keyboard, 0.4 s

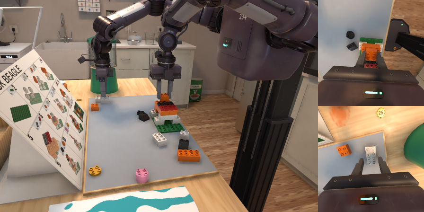R -232 355 920, 0 100 0, -13 0 99, 44. L 35 308 794, 0 100 0, 97 0 26, 30. Base. Camera 410, 2 41 91, 100 -5 0

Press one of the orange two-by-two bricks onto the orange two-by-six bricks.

L> a2 f6 w1 x30
